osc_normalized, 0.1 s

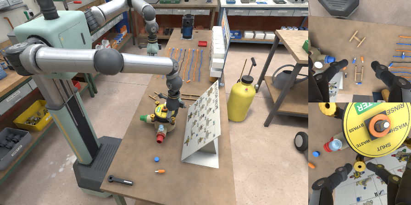R 639 -60 158, -1 0 -100, 36 93 0, 28, tips 0 -24 145, 23 100 132, 0 21 146, -23 102 130. L 454 302 285, 0 1 -100, -1 100 1, 48, tips 0 34 145, 23 -102 129, 0 -32 147, -23 -103 129. Base. Camera 723 -735 857, -20 73 -65, 97 23 -5

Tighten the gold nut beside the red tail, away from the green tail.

[-0.002, -0.002, -0.004, 0.000, 0.000, 0.000, 0.65, 0.000, 0.014, -0.001, 0.000, 0.009, -0.009, 0.000, -0.024, -0.005, 0.000, 0.000, 0.000, 0.000, 0.000, 0.000, 0.000, 0.000, 0.000, 0.25, 0.000, 0.000, 0.000, 0.000, 0.000, 0.000, 0.000, 0.000, 0.000, 0.000, 0.000, 0.000, 0.000, 0.000, 0.000]
